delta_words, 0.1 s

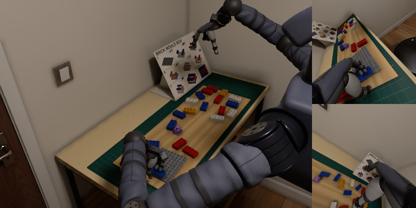R 200 473 1159, 0 100 0, -73 0 68, 96, tips 15 -12 123, 23 106 124, 6 106 125, -10 40 66, -21 39 60. L -36 797 742, -6 99 -10, -54 -12 -83, 39, tips 15 -19 124, 24 -73 125, 6 -73 125, -10 -42 63, -22 -39 56. Camera 852, -2 55 84, 100 4 0

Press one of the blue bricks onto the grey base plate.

R down 1 away 1 tipaway 0t500500500i500500500m500500500r500500500l501500500 L down 14 tipaway 0 open 1t500500500m500499501r500500501l500500502
